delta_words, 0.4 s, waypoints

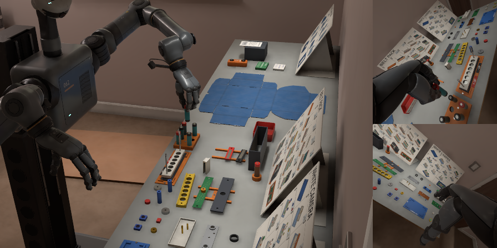R -301 679 1017, 0 100 0, 95 0 -31, 96, tips 17 -13 122, 29 106 123, 6 107 125, -18 107 121. L -20 771 1580, 1 100 0, -65 1 76, 9, tips 16 -33 123, 25 -60 125, 6 -57 124, -13 -42 57. Base. Camera 1789, -1 47 88, 100 3 0

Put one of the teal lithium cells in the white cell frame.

R near 1 L left 28 up 3 near 65 cw 5 close 9t502485496i499508497m500505497r500500500 B500500500
